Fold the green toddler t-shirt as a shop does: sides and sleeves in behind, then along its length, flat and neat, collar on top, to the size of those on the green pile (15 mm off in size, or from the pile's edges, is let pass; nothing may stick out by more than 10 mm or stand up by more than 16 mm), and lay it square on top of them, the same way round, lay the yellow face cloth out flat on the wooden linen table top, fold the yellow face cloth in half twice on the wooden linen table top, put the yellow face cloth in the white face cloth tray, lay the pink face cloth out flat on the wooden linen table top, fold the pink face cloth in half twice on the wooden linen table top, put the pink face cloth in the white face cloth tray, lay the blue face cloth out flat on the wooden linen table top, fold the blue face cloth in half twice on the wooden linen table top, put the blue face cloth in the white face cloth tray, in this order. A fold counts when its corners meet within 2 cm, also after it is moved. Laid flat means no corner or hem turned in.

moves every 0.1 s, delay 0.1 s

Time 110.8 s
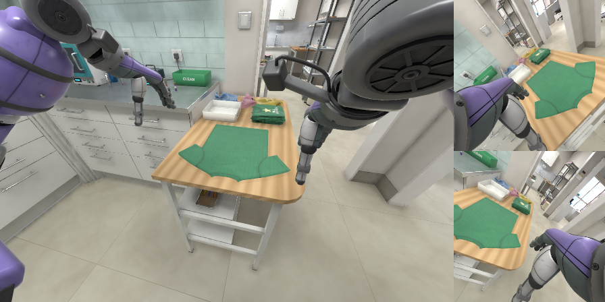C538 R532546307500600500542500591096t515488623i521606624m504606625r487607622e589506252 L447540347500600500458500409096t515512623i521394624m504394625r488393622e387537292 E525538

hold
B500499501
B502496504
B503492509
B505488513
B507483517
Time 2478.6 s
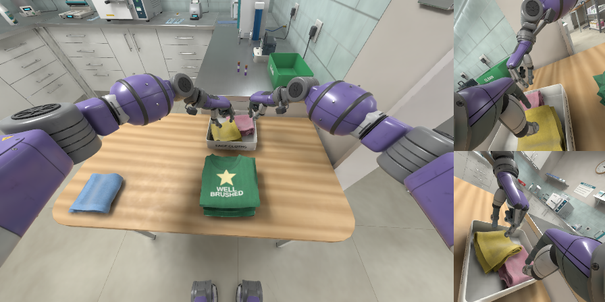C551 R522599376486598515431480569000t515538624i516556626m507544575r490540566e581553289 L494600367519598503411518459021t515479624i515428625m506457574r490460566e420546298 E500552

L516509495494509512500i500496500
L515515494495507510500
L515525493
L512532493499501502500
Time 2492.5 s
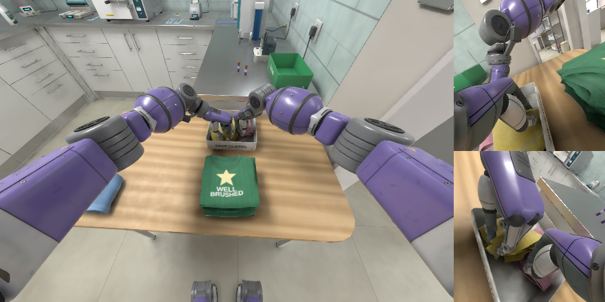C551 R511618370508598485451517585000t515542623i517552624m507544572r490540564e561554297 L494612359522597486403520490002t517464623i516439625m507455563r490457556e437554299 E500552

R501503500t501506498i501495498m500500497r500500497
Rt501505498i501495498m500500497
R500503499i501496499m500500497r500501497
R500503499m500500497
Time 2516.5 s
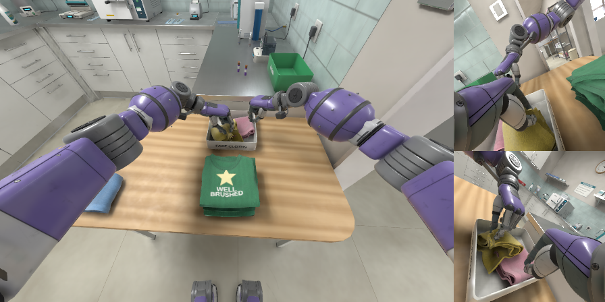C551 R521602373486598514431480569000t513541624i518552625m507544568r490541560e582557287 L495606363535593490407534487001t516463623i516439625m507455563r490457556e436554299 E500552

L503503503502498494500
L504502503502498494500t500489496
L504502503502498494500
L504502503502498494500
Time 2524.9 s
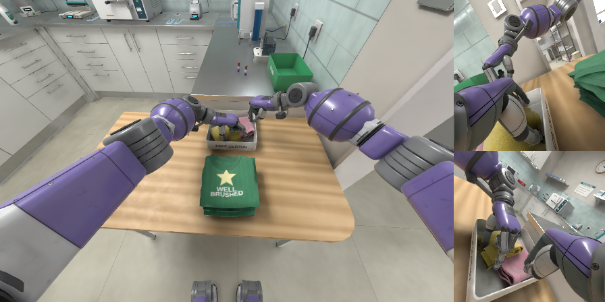C551 R521602373485598514431480569000t514541623i518552625m507544568r490541560e582557287 L504615361541591490409539486043t515494624i515416625m506457574r490460566e452556299 E500552

L501500499
Lt500500501
Lt500499500
hold
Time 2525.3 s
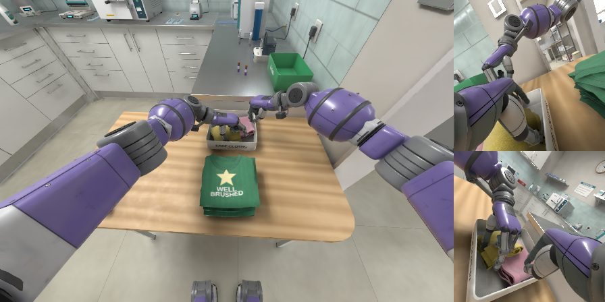C551 R522602373486598514431480569000t514541623i518552625m507544568r490541560e582557287 L505615361540591490409539486043t514495624i515416625m506457574r490460566e449557298 E500552

Lt501498500
Lt501498500
Lt501497500
hold
Lt500498500
L500499500
L499494502
L498489503t500497500i500503500
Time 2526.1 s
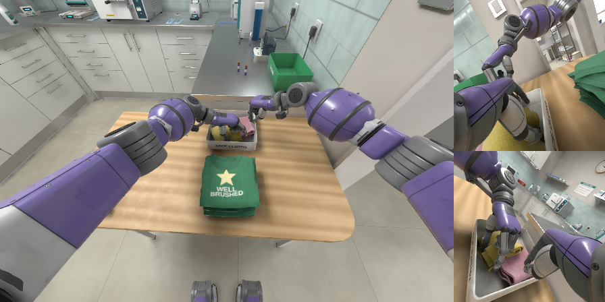C551 R522602373486598514431480569000t514541623i518552625m507544568r490541560e582557287 L505615361541591490409539486039t515491624i515416625m506457574r490460566e448557298 E500552

L499487503502497501500t500498500i500502500
L499488501505493502500t500493500i500507500m500500499r500500499
L499490500506491502500t500497500i500504500m500499500r500500501
L501491500506491502500t500496500i500505500r500500501
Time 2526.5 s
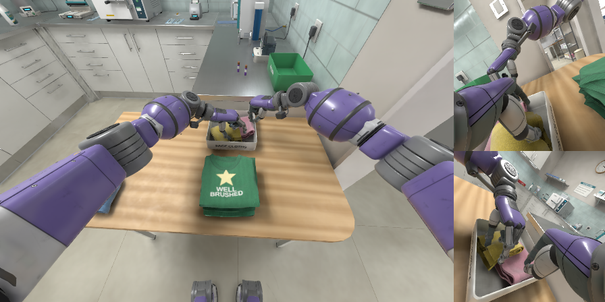C551 R521602373485598514431480569000t514541623i518552625m507544568r490541560e582557286 L504610362539592495409538483035t515487624i515419625m506457574r490460566e438558297 E500552

L505494501t500497500i500504500m500500501
L508498500502498500500t500497500
L509501501t500499500r500500499
L509501501t500493499i500508499m500500498r500500498
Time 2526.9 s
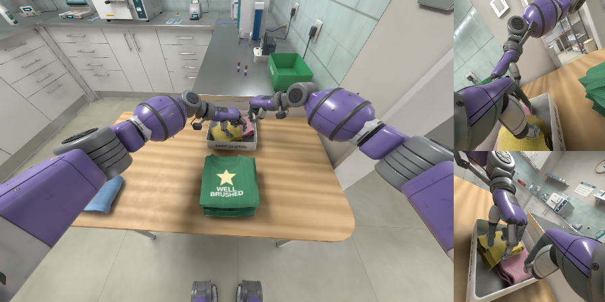C551 R521602373485598514431480569000t514541623i518552625m507544568r490541560e582557287 L506608362538593503410537478027t515483624i515425625m506457574r490460567e430559296 E500552

L506501501t500499500i500501500m499500500r500500499
Lt500494499i500506499m500500499r500500499
L500500500t500501500i500496500m500500501r500500501
hold
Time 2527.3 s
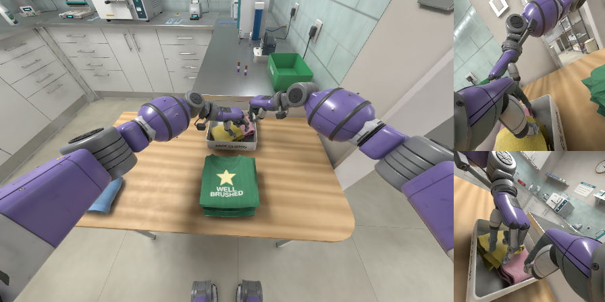C551 R521602373486598514431480569000t514541623i518552625m507544568r490541560e582557286 L508608363538592504410538478022t515479624i515429625m506457574r490460565e432559296 E500552

Lt500503501
hold
L500503500
L500505500
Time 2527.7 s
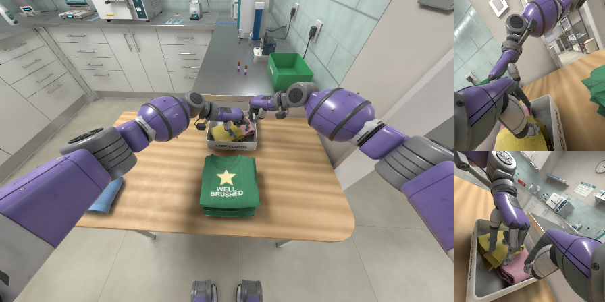C551 R522602373486598514431480569000t514541623i518552625m507544568r490541560e582557286 L508608363538592504410538478025t515481624i515425625m506457574r490460566e432559296 E500552

L500506499
L500506499
L501506499
L501506500
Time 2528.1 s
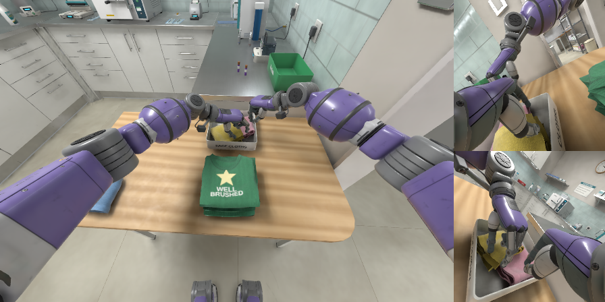C551 R522602373486598514431480569000t514541623i518552625m507544568r490541560e582557286 L508611362538592504410538478025t515481624i515425625m506457574r490460566e433561296 E500552

L501506500
L500506500
L500506499
L500506499
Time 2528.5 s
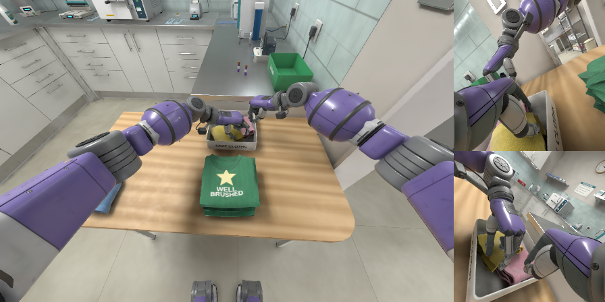C551 R521602373486598514431480569000t514541623i518552625m507544568r490541560e582557286 L508613362538592504410538478025t515481624i515425625m506457574r490460566e434561296 E500552

L500507499
L500505500
hold
hold
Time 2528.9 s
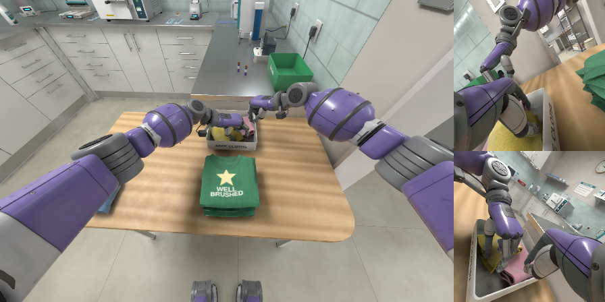C551 R521602373486598514431480569000t514541623i518552625m507544568r490541560e582557287 L508615362538592503410538478024t515480624i515425625m506457574r490460566e435562295 E500552

L500495500e495494502
L499489500e491492503
L498485500e490492502
L498484500500500500500
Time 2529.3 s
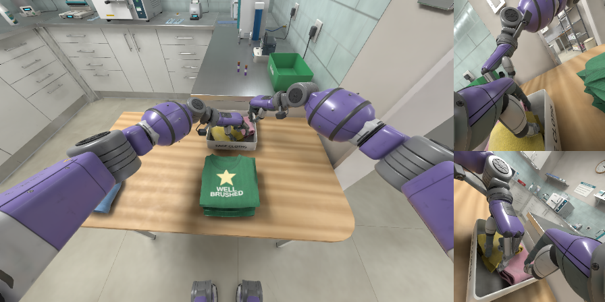C551 R521602373485598514431480569000t514541623i518552625m507544568r490541560e582557286 L508613362538593504410538478024t515480624i515425625m506457574r490460566e433561296 E500552

L496484502
L492485504
L491486505
L490487505t500501500
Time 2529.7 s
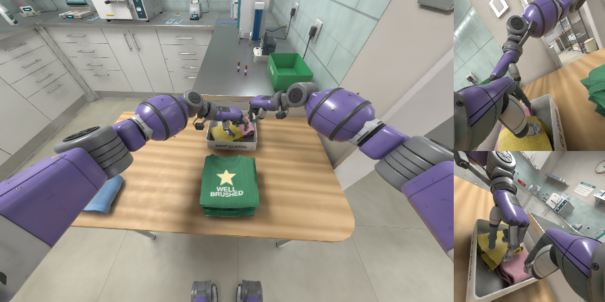C551 R522602373486598514431480569000t514541623i518552625m507544568r490541560e582557286 L506607363538593504410537478025t515481625i515425625m506457574r490460566e430558296 E500552

L485490504500498501500
L480494504499495503500t500502500i500499500
L478496503498494503500t500501500
L478496503498494503500t500502500i500498500
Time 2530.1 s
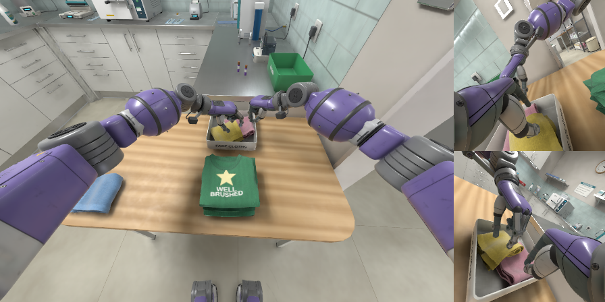C551 R521602373485598514431480569000t514541623i518552625m507544568r490541560e582557286 L500603365536593505410536475026t515482625i515425625m506457574r490460566e425555296 E500552

L478497502498494503500t500501500
L479497502499494503500
L487498502499496502500
L495499501
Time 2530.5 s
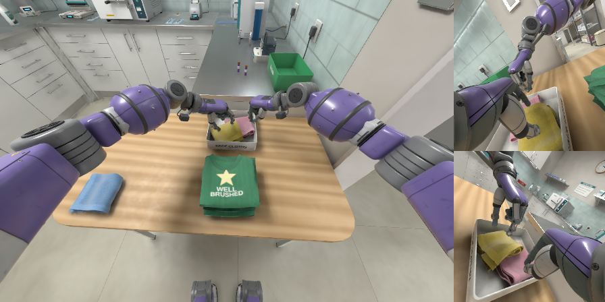C551 R521602373485598514431480569000t514541623i518552625m507544568r490541560e582557286 L491601366531595505411531465028t515483624i515423625m506457574r490460566e417553294 E500552

hold
hold
R499500500502499503500
R499499500504497505500
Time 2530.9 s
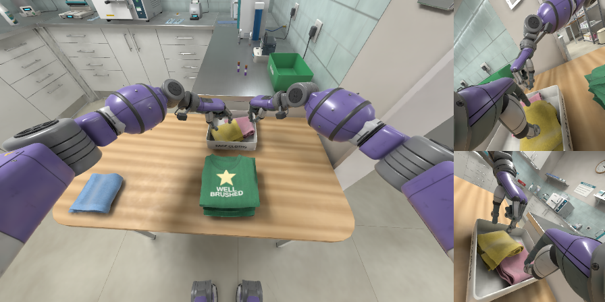C551 R521602373485598514431479569000t514541623i518552625m507544568r490541560e582557286 L490601366531595505411530465028t515483624i515423625m506457574r490460566e417553294 E500552

R500500499506496508500
R499499500507495510500
R499500500508495511500
R498500500509494512500i500498500
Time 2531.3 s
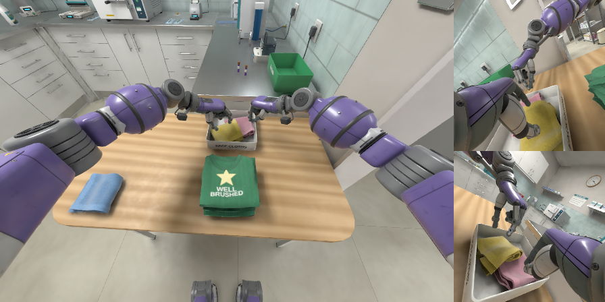C551 R521601374473594521430465563000t514541623i518552625m507544568r490541560e583561284 L490601366531595505411530465028t515483624i515423625m506457574r490460566e417553294 E500552

R498500500510494512500
R499500500510494513500
R499500501510494512500
R498501501510494512500i500498499
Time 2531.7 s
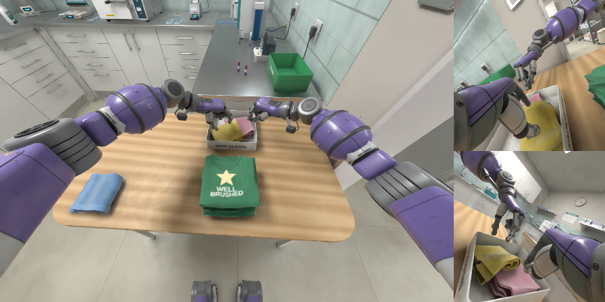C551 R519601374455584530433446551000t514541623i518552626m507544568r490541560e581569280 L490601366531595505411530465028t515483624i515423625m506457574r490460566e417553294 E500552

R498501501509494512500
R499501500508495511500
R499500500507496509500
R499500500506497506500
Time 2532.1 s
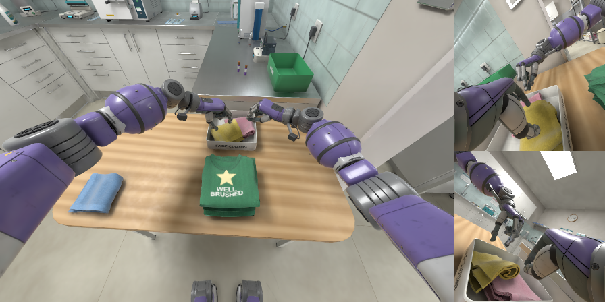C551 R518600374440571536440430538000t514541623i517552625m507544568r490541560e574575279 L490601366531595505411530465028t515483624i515423625m506457574r490460566e418553294 E500552

R499500501503498503500
hold
hold
R500500500500500500500
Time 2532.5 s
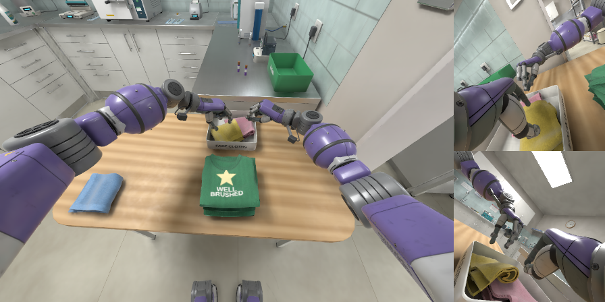C551 R518600375436567537442426534000t514541623i517552625m507544568r490541560e571576279 L490601366531595505411530465028t515483624i515423625m506457574r490460566e417553294 E500552

hold
Lt500498500i500502500
L501500500498499503500t500495499i500503500e501492504
L502500500496499506500t500497500i500501500
L503499500495498509500t500499500
R501500500 L502500500494497511500t500496500i500505500m500500499r500500499
